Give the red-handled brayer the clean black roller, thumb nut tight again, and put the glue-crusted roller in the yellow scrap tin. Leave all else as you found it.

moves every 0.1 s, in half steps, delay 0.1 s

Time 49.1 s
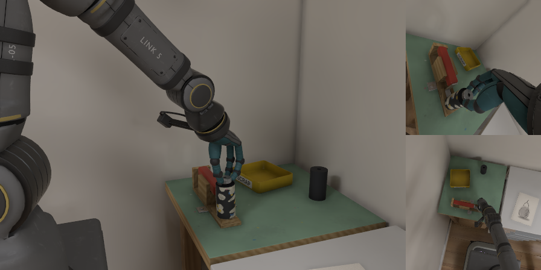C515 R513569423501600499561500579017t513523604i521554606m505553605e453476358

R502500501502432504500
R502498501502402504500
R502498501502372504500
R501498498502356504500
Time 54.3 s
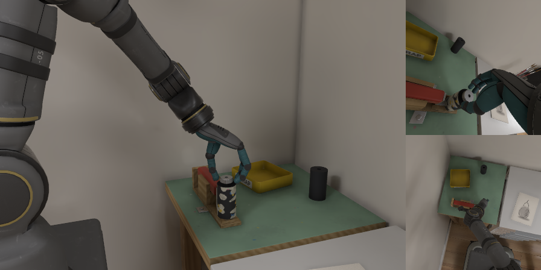C515 R513569423500600501593500464030t513518604i520560605m505561606e461481371

R497500498499652502500
R498500499499650502500
R498502499499638502500
R498502499499620502500
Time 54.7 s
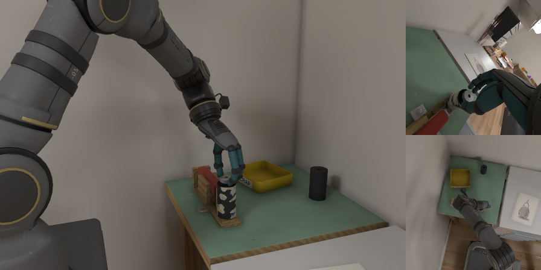C515 R513569423500600501536501407030t513518604i520560605m505561606e471491383

R501500498499582502500
hold
R501498498500518500500
hold
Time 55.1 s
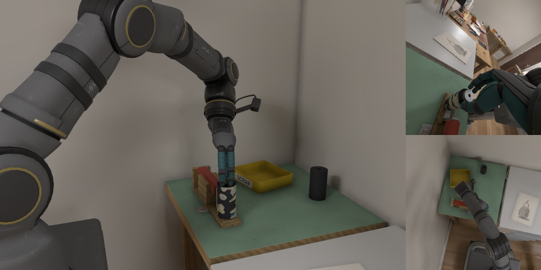C515 R513569423500600500492500400030t513518604i520560605m505561606e474495386

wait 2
R501500498t500502500i500498500m500498500
Rt500505499i500499500m500498499
Rt500503500i500499500m500497500
Rt500504500i500496500m500495500
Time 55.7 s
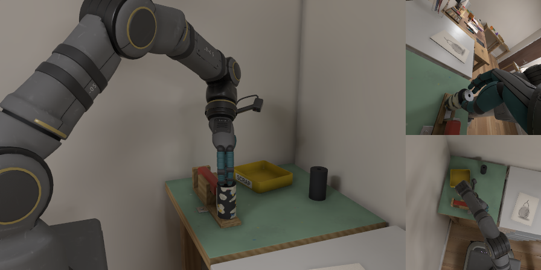C515 R513569423500600500490500400025t513521604i520559605m505559605e474496387

hold
Rt500501500i500496500m500495500
Rt500499500i500496500m500494500
Rt500501500i499500500m500499500
Rt500507498i499499499m500498498
Rt501513497i499497499m500496498
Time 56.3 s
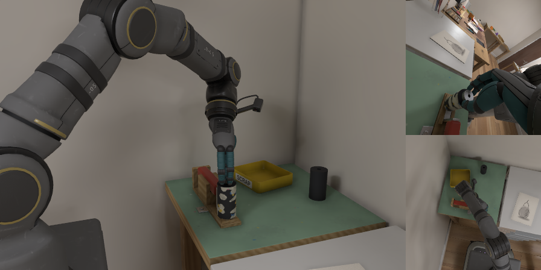C515 R513569423500600500491500400020t513522604i520555605m505554605e474495386

R501500498500494500500t501515496i500495499m500494497
R501500498500466500500
R501498498500430500500i499494498m499493497
R501498498500392500500e463452464
R500498496500368500500
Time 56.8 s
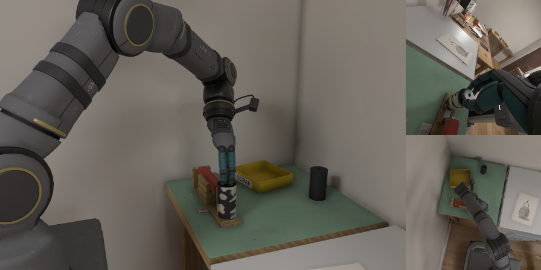C515 R513569423500600500512500401018t514524604i520555605m505554605e471492384

R499498497500356500500t500511497i500495499m500495498
R499498497500352500500t499512497i500494499
R499498497500350500500m501495498
R501498498500350500500
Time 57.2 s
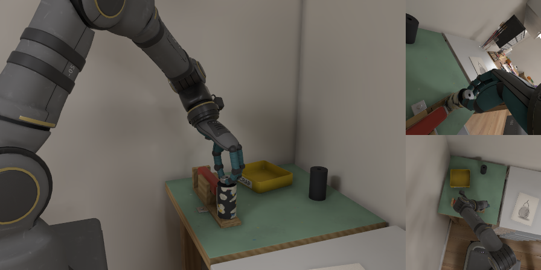C515 R513569423500600500578501437018t514524604i520555605m505553605e462482373

R499500497500350500500m500494498
R499500497501356498500
R499498497501380498500
R501498498501408498500
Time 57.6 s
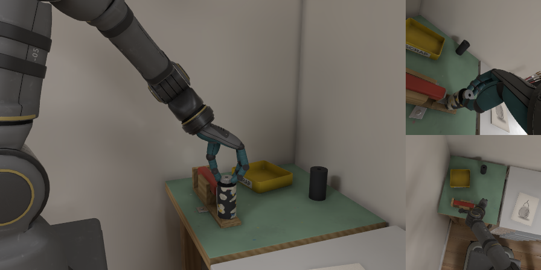C515 R513569423499600500600501505018t514524604i521555605m505554605e454477364

R503500499502432501500
R503500499502442501500t499510497i499495498m500495498
R503500499502446501500t499508498i499496499m500496499
R503500499500448500500
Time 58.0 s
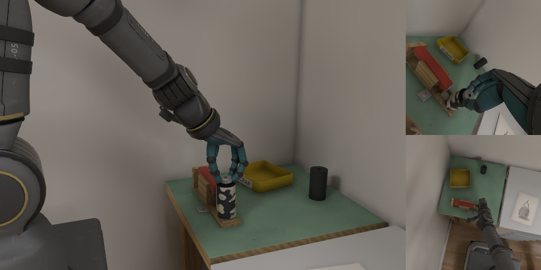C515 R513569423499600500585501552018t513524604i521555605m505554605e450476359

R503500499500448500500
R503500499500448500500t499509498m500495498
R503500499501448498500t499510497i499494498m500494498
R503500499501448498500t499511497
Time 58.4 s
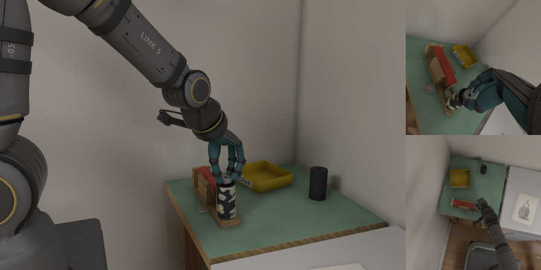C515 R513569423499600499568501574018t513524604i520555605m505554605e451476358

R502500501500450500500t499512496i499493498
R502498501502436501500m500493498
R502498501502406501500
R502498501502376501500t499510498i499494499m500494498e599530470
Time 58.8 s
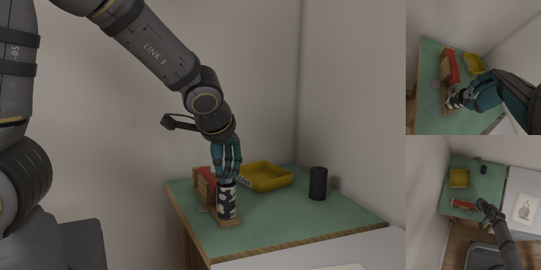C515 R513569423500600499543501590017t513524604i520555605m505554605e457477357

R502498501502358501500t499512497
R503498499502352501500
R501498498502350501500t500513496
R501500498500350500500
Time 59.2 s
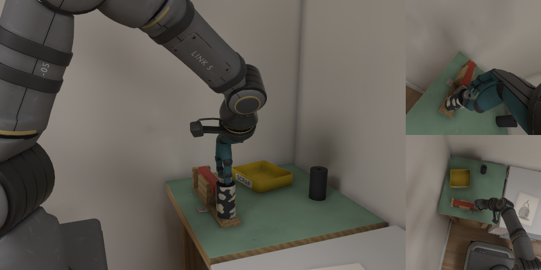C515 R513569424500600500469500595018t513524604i520554605m505554605e476485353

R502500497500350500500
R502502497500350500500
R501500498500350500500
R501500498498356499500
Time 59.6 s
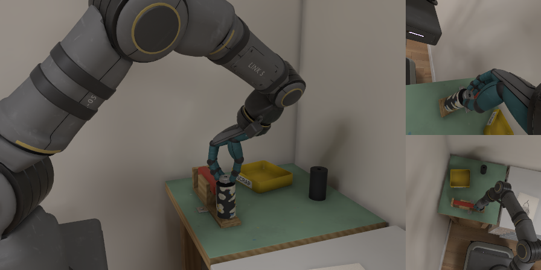C515 R513569423500600501409499541017t513524604i520555605m505554606e491498361

R500500500498366499500
R500500500498392499500t500507499i499497499m500496499
R500500500498432499500t500501500i500499500m500499500
Rt500499500i500501500m500501500
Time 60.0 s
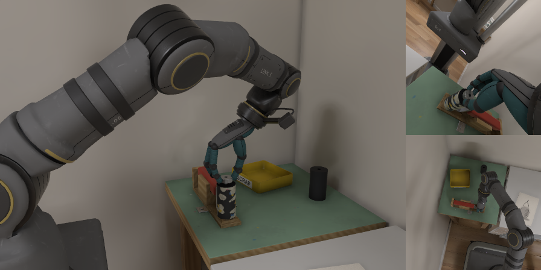C515 R513569423499600501404500473018t513524604i520555605m505554606e494506371

Rt500499500i500502500m500502500
Rt500498500i500502500m500503500
Rt500498500i500503500m500503500
Rt500496500i500504500m500504500
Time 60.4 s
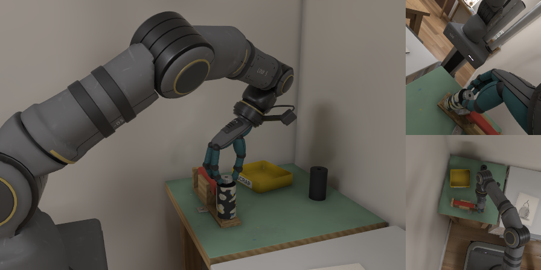C515 R513569423500600500406500465023t513521605i520557605m505557606e494506372

Rt500498500m500504500
hold
Rm500501500
R499498497500514500500
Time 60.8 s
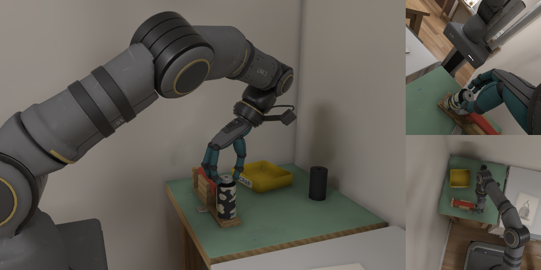C515 R513569423500600500406500465029t513519605i520560605m505561606e494506372

R499498497500546500500t500499500
R501498498500584500500
R501498498500618500500
R501498498500638500500m501500499
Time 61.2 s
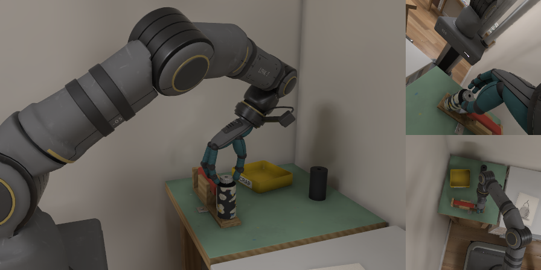C515 R513569423500600500400500490029t513519605i520561605m505561606e493502367

R501498498502648501500
R501498498502650501500
R502498497502652501500
R502500497502652501500
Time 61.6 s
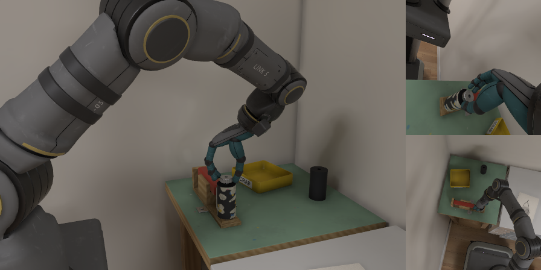C515 R513569424500600500423500564030t513518605i520561605m506561605e484491355

R502500497500652500500
R502500497500652500500
R502500497500652500500
R502502497500636500500
